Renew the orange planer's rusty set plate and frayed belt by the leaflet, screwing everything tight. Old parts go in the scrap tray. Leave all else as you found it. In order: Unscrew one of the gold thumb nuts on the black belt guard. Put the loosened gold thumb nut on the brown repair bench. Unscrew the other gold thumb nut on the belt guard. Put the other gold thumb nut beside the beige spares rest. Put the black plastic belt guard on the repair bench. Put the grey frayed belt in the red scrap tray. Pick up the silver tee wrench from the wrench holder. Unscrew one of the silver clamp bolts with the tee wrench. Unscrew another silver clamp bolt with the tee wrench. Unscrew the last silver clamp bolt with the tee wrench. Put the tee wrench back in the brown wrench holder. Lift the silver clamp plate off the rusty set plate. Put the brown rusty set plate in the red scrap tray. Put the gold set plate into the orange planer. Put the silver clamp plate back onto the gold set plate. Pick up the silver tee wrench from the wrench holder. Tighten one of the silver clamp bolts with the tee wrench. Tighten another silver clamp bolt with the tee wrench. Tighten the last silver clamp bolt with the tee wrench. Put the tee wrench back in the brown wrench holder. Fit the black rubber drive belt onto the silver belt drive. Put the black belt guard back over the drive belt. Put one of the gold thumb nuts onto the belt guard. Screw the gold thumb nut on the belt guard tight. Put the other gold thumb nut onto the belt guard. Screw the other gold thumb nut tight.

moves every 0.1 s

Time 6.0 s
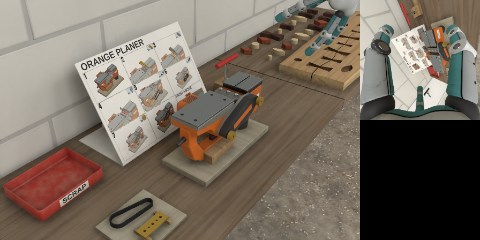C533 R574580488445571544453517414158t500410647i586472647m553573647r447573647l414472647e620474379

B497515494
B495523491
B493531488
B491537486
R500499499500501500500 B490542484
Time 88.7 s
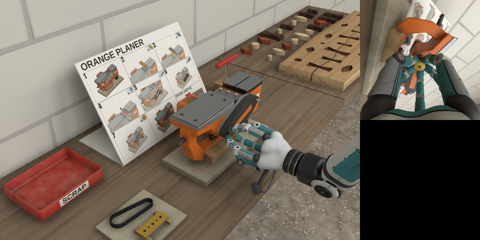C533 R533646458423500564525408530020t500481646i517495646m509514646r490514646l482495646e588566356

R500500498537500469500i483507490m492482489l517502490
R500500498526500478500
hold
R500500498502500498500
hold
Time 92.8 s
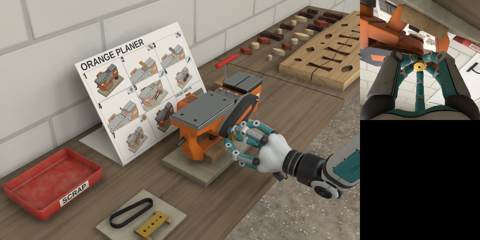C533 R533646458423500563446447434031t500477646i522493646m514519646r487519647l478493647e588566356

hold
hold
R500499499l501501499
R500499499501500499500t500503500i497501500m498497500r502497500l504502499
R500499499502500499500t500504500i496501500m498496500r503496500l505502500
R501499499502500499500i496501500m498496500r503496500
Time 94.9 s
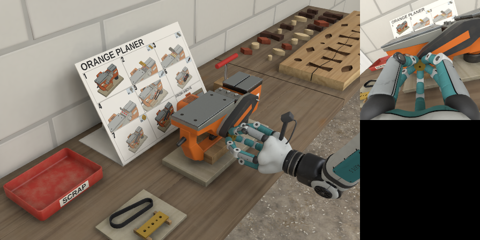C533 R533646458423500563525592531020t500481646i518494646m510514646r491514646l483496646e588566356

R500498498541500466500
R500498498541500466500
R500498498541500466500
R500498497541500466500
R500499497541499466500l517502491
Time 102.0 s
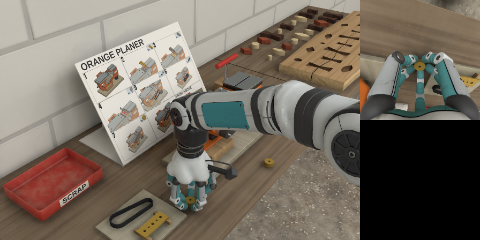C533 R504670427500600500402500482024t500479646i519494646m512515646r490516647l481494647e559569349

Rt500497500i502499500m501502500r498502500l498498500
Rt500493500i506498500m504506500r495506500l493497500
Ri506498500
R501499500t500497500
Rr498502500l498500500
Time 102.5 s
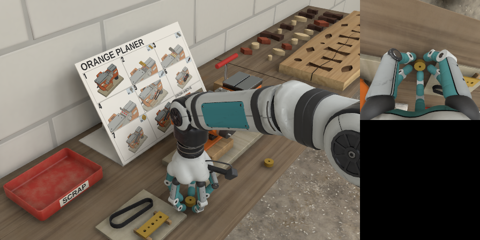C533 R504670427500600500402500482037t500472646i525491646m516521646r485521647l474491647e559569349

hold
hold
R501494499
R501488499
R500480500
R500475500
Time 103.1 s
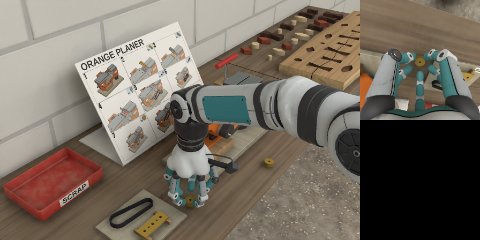C533 R504664427500600500402500482038t500473646i526491646m516521646r484522647l474492647e559568348

R501477499
R501484500
R501492500
hold
hold
hold
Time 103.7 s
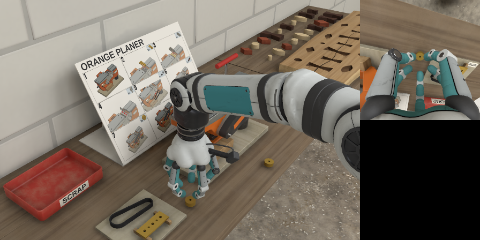C533 R504659427500600500402500482038t500473646i526491646m516521646r484522647l474492647e560567347

R502492500501499500500t500496500i504499500m502504500r497504500l496499500
R503481501502498499500t500493500i507498500m504507500r495506500l493497500
R505466502504496498500t500490500i510497500m506509500r494509500l490497500
R506455503506494498500t500491500i509497500m506508500r494508500l491497500
R507448503507493498500
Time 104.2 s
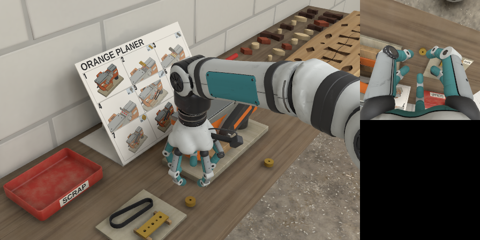C533 R506646428502600506403503477058t500463646i535489646m521529646r479530647l465489647e563563343

R509447504508496498500
R513450506510509502500
R517456508513523509500
R520468510513534515500
R520479510512541520500
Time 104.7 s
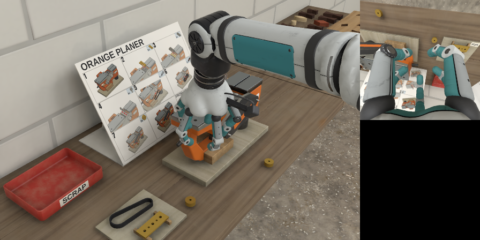C533 R513622432497597526400496503064t500460646i538488646m523532646r476533647l462488647e572554332

R519488511510544525500
R520492510508544528500
R520496510505543531500
R519499509502542533500
R519500509500541535500
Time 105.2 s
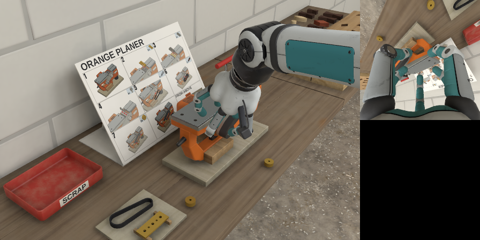C533 R522619439478585547447449568064t500460646i538488646m523532646r476533647l462488647e583548320

R518500509498539537500
R519500510496537538500
R519500510495535539500
R517500509495530537500
R515500507494525533500
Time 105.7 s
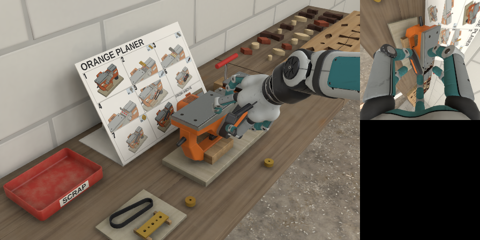C533 R530618445460567562538450578064t500460646i538488646m523532646r476533647l462488647e588547314

R513500506494521530500
R511499506494518527500
R510499506494515526500
R510500505494514525500
R511501506493514527500
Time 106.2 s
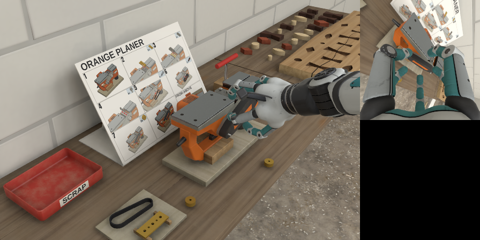C533 R536618448452553570578490562064t500460646i538488646m523532646r476533647l462488647e590546313

R511500506491514530500
R513500507490514534500
R515500509488515540500
R517503511485514545500
R519506512483512548500
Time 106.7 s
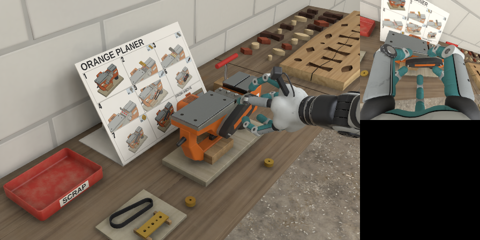C533 R543619453441533574575555535064t500460646i538488646m523532646r476533647l462488647e591547319

R520510512483508548500
R521518513484502545500
R522528513487497539500
R519539512496493523500
R514544509504490508500
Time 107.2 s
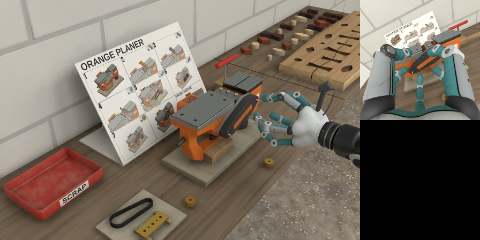C533 R553630460429505570520597513064t500460646i538488646m523532646r476533647l462488647e595556342

R509537505507491500500
R506524502506494498500
R502510500
R500502499
hold
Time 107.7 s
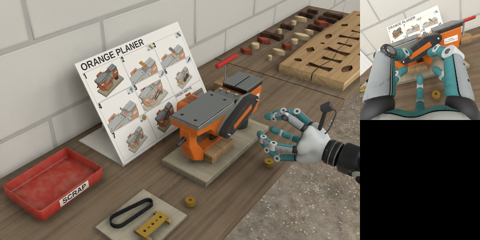C533 R556642462423500564519596522064t500460646i538488646m523532646r476533647l462488647e598565355

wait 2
Ri501500501l499500500
Rt500493503i512496503m504506503r496506502l489496502
Rt500477505i535489503m514519505r487519504l465488503
Rt500461502i553483496m523532502r478531502l440480492
Rt500462498i554482486m524533497r476533498l444482485
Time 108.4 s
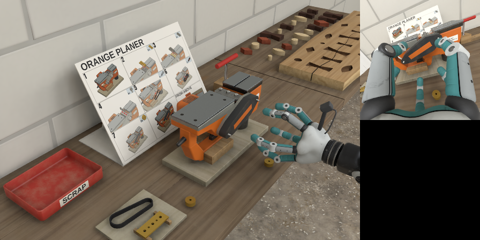C533 R556642461423500564519596522108t500437651i570477651m536550651r464550651l430477650e598565355

Rt500473496i536488484m517523496r483523496
Ri518494489m509512496
Rt500495498i512496491l490497492
Ri509497493l492498494
Rt500505500i506498495m499499500r500499500l493498495
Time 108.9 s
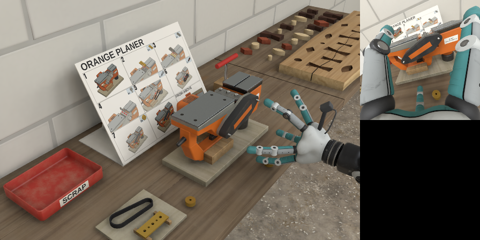C533 R556642461423500564519596522158t500411647i610464632m553573646r448572647l390464632e598565355

R497499501t500510500m497496500r502496500
R493499505t500512500m495493500r505494500
R488499509t500510500m494492500r506492500
R485499512t500507500m494492500r506492500
R487500510t500505500m494492500r506492500
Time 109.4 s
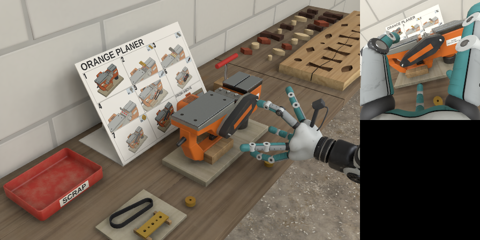C533 R552642465423500564519596522140t500425647i612463630m547564647r453564647l389464631e596566357

R491499507t500504500m494491500r506492500
Rt500504500m493491500r506492500
Rt500505500m493491500r506492500
Rt500506500m493491500r506492500
R500499499t500507500m493491500r506492500
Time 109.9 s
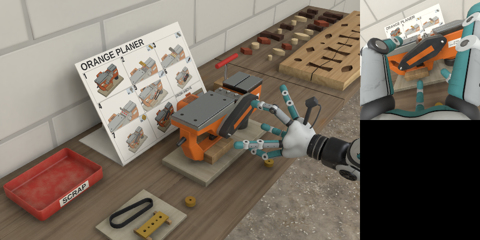C533 R549642467423500564519596522112t500433647i612463630m536550647r463551647l389464631e595567358

Rt500508500m493491500r506491500
Rt500508500m493490500r506491500
Rt500508500m493490500r507491500
Rt500508500m494491500r507491500
Rt500509499m497496499r504495499
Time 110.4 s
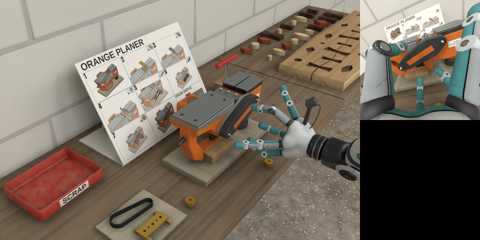C533 R549642467423500564519596522081t500446647i612463630m526536647r473538647l389464631e595567358

Rt500510499m498497499r504495499
Rt500510500m499498500
Rt500503500m498497500r502497500
Rt500514496i498501501m491487496r509487496l501500500
Rt500502500i501500499m499500500r500499500l498499498
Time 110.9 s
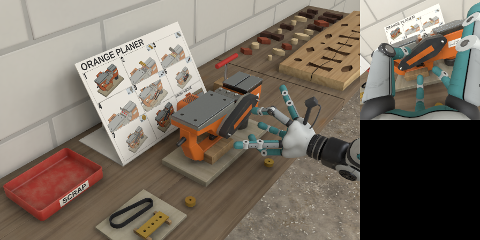C533 R549642467423500564519596522061t500459646i612463630m522530646r478531646l389464631e595567358

Rt500504499i501500499m499498499r502497499l498499498
Rt500497502m504506502r496505502
hold
hold
hold
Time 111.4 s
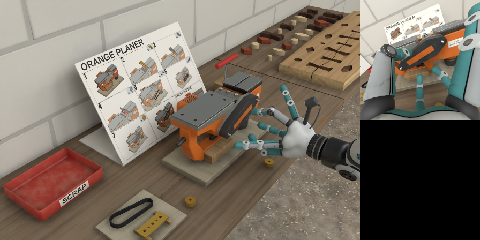C533 R549642467423500564519596522063t500460647i613463629m523532646r477532647l387463629e595567358

hold
hold
R495498503501499500500
R489499508
R484499512
R483499514
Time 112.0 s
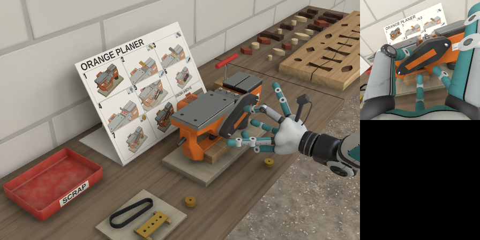C533 R544642472422500563519596523063t500460647i613463629m523532646r477532647l387463629e593569360

R485499512
R489499508500500501500
R494498503
R498499500
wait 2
Rt500502500m499499500r501498500
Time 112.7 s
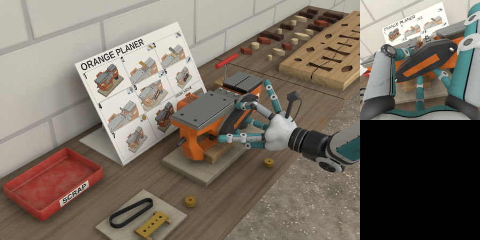C533 R539642475422500563518596523063t500460647i613463629m523532646r477532647l387463629e591571362

Rt500505500m497496500r503496500
Rr503496500
Rt500505500m497496500r503496500
Rt500505500m497496500r503496500
Rt500501500m500499500r503496500
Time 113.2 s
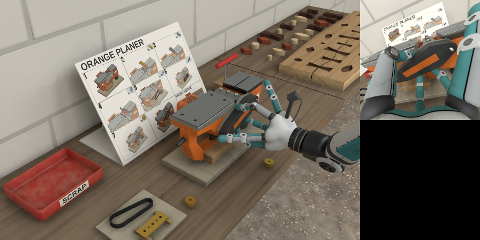C533 R539642475422499563518596523052t500466647i613463629m520529647r481526647l387463629e591571362

Rt500499500m501500500r503496500
Rt500502499m500498499r501499499
Rt500508498i499501501m496494498r503496498l501500501
Rt500514495i494502505m493491496r505493496l504501503
Rt500516494m492488495r507489495l507502506
Ri494502505
Ri494502505l506502505
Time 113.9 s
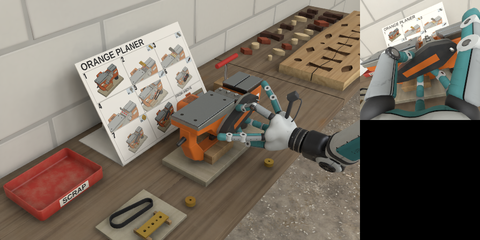C533 R539642475422499563518596523048t500468647i606466635m518528646r483525646l394465635e591571362

Ri494502505m495488496l506502505
Ri494502504l506502505
R501498498i494502504l506502504
R505498496i493502504l503501502
R508499493i493502504r505489496
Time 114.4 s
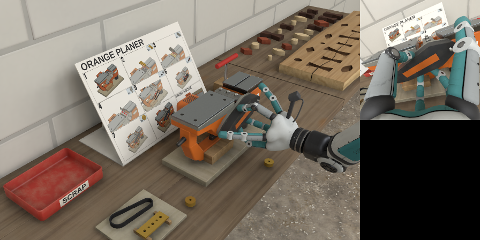C533 R541642474422499563518596523048t500468647i597469641m518527646r483525646l401468641e591571362

R511499490i493502504l502501501
R512499489t500515494i494502503m496488496
R513498489
R514499488i497501501r504489495l503501502
R514499488
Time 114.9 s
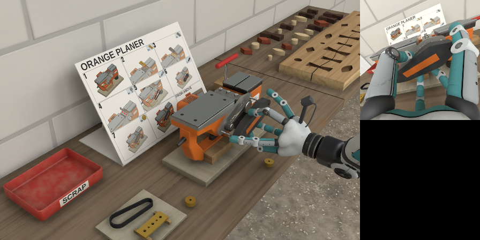C533 R547642469422500563518596523048t500468647i589471645m519527646r483524646l404469642e594569359

R514499488
R508498492
hold
hold
Rm496487496r503488496
R502499498
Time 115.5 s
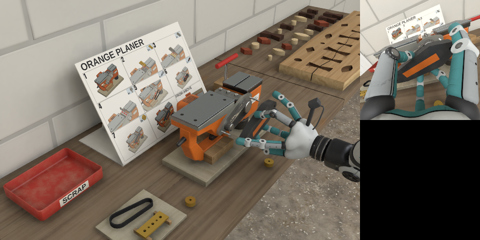C533 R550642466422500563518596523048t500467647i589471645m519527646r483524646l406469643e596567358

R505500492498500498500
R507500486495500496500
R502501480489500490500
R495503477482500485500m497487495r503488495
R489504477479500482500
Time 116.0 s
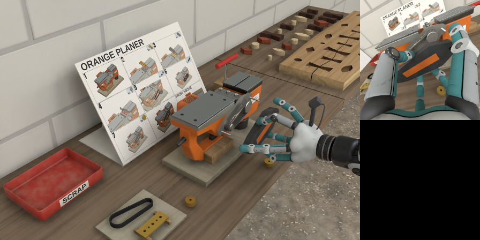C533 R551644459423520561531595508048t500467647i589471645m519527647r483524646l406469643e596560348

R487505479479501481500
R487505480479502481500
R488504482480502482500
R489504484482503484500
R489504485484503485500
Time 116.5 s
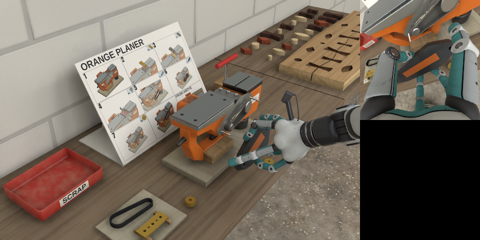C533 R545648449437560550557579477047t500467647i589471645m519526646r483524646l406469643e590552334

R489504485485503486500m498487496r502488496
R490504486485503486500
R490505485485503485500
R489506484484503483500
R487506483482504482500
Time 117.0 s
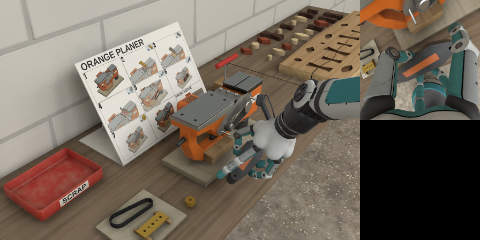C533 R539652440462588530574548453047t500467647i589471645m519526647r483524646l406469643e585552333

R487507482482505480500
R487509482482505479500
R488516483484505481500m498487495r501488496
R490524486486505484500
R495529491491503490500
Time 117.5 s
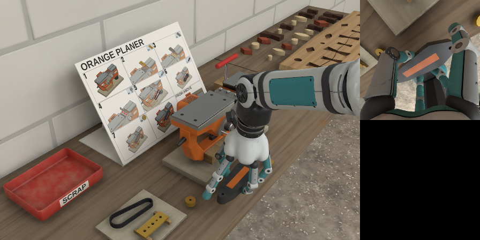C533 R533660431497600503578505438047t500467647i589471645m519526646r483524646l406469643e574559343

R498529496
R501521498
R501512499
R501505499
hold
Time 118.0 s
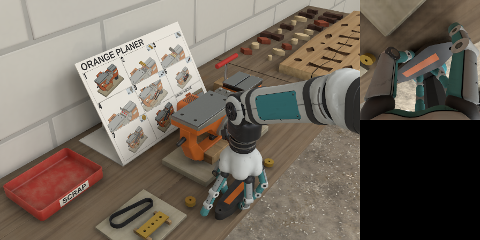C533 R533670430500600500578500437047t500467647i589471645m519526646r483524646l406469643e572562347

hold
Rt500512495m498491497r502492497
Rt500504499m500497499r500497499
Rt500499500m501500500r499500500
Rr499500500
Rt500499500m501500500r499500500
Rm501501500r499501500
Rt500498500m502502500r498503500
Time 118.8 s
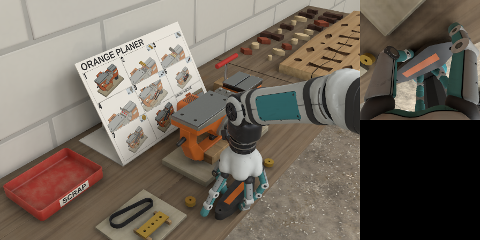C533 R533670430500600500578500437052t500464647i589471645m520528647r482525646l406469643e572562347

Rt500496500m503504500r496504500
Rr498503500
Rt500499500i510497494m501501500r497503500l492497494
Rt500501499i513496492l490497493
Ri517494489r499502500l489496492
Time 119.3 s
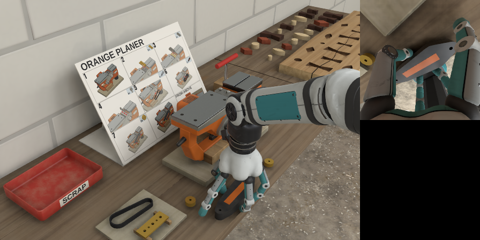C533 R533670430500600500578500437060t500462647i598468639m522531647r478530646l399467638e572562347

Ri514495491l488496491
R500494500i508497495l491497492
R500487500i506498495
R501478499l498499498
R501472499l496499496
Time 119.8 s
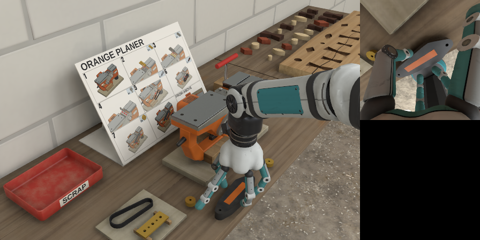C533 R533664430500600500578500437060t500462646i611464630m522531647r478531647l391464632e572561345

R501474500l496499496
R501483499i501500499l497499497
R500492499l496499496
Rl496499496
R501499500
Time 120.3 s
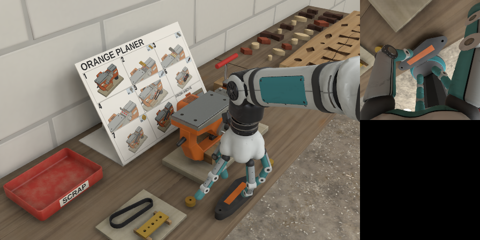C533 R533658430500600500578500437060t500462646i613464629m522531647r478531647l389464631e573559343

hold
hold
R500499499
R502498501503499503500t500503500m498497500r502497500l498499498
R507496506507498508500t500504500m497496500r503496500
R512493511511497514500t500504500
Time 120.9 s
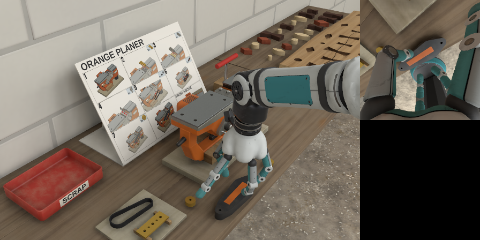C533 R534657431495600505579507439055t500464646i613464629m521529647r479529647l389464631e575558341

R514491514515495518500t500509497i498500502m495493497r505493497l499500499
R516491515518495519500t500500501i501500500m499499500r500499500l499500499
R516491515518496520500t500505499i499500501m497496499r503496499
R516491515518496519500t500497501i500500499m502502501r498502501l497499497
R515492514517496517500t500498501i501500499r499502501
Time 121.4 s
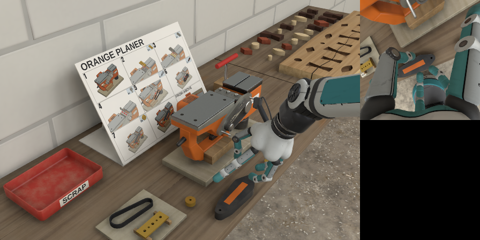C533 R540652440460586531573550454044t500470646i611464631m517524646r482524646l390464631e586552332

R513493513516497515500t500497501i503499497m502503501
R512494513515497514500
R512494513515497515500
R513493513516497515500
R513493514518498516500
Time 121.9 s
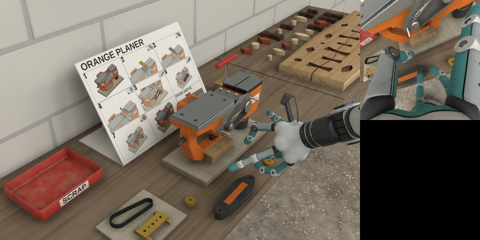C533 R546649448438561549558578476050t500467647i612464630m519527647r481526647l388464630e591552334

R514492515519498517500
R515493517520498518500
R514492518521498518500
R512492519521499518500
R504493522519499516500
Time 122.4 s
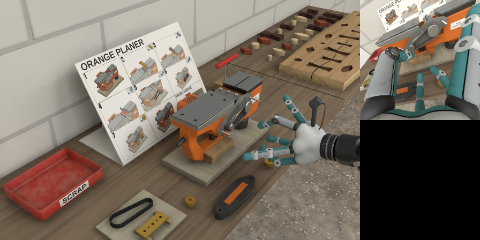C533 R553644458423519561530595508050t500467647i612464630m519527647r481526647l388464630e597560348

R495495524516499513500
R488496520510500508500
R487498513
R491498505
hold
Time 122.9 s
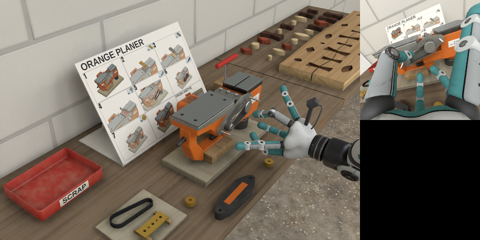C533 R549642467422500563518596523050t500467647i612464630m519527647r481526647l388464630e596568358

hold
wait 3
R499498498
hold
hold
hold
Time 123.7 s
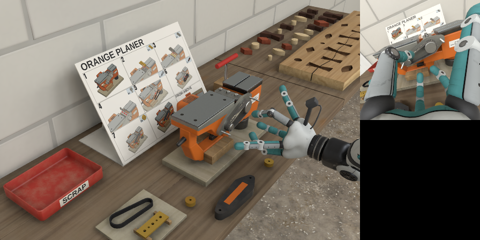C533 R549642467422500563518596523050t500467647i612464630m519527647r481526647l388464630e595567358

R495499503
R490499508
R484499512
R482499514
R485499512
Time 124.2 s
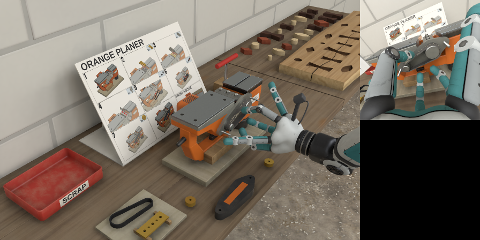C533 R542642473422500562518596523050t500467647i612464630m519527647r481526647l388464630e593570361

R489499508
R495498503
hold
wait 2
R500499499t500502500i501500499m499499500r501499500l499500499
Rt500505500m497496500r503496500
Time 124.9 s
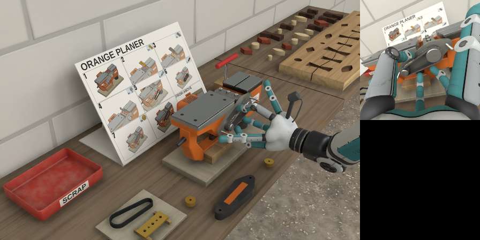C533 R540642474422500563518596523049t500468647i611464631m519526647r481526647l389464631e591571362

Rt500505500
Rt500505500m497496500r503496500l498499498
Rt500505500m497496500r503496500
Rt500505500m497496500r503496500
Rt500499500m499498500r503496500
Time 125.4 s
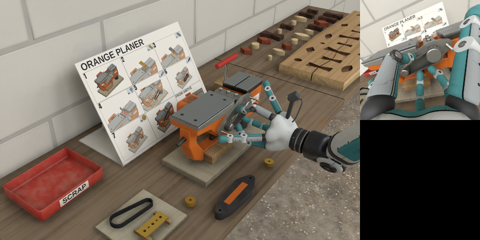C533 R540642474422500563518596523036t500474647i610464631m515522647r486520647l388464630e591571362

Rm500500499r503496500
Rt500502499m499498499r500499500
Rt500511496i501500499m496493497r503495497l501500501
Rt500519492i498500501m492488494r507490494l504501503
Rt500522489i495501504m489485491r510486491l507502506
Ri494502505l506502505
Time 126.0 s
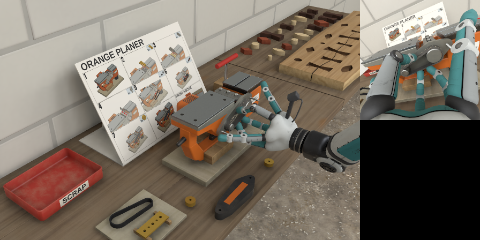C533 R540642474422500563518596523032t500475647i605466636m513521646r488518646l393465634e591571362

Ri496502503m491485491r508486491l506502505
Ri497501502m492485492l506502505
Rl506502504
Rr507486492l505502504
hold
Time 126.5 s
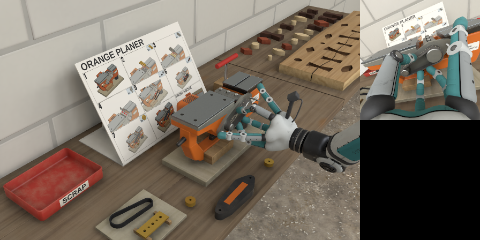C533 R540642474422500563518596523031t500475647i597468642m513520646r488518646l400468640e591571362

R503499497i502499498m493485492l503501502
R506499494l500500499
R508499492
R509499492m493484492l501500501
R511499491r506486492l506502503
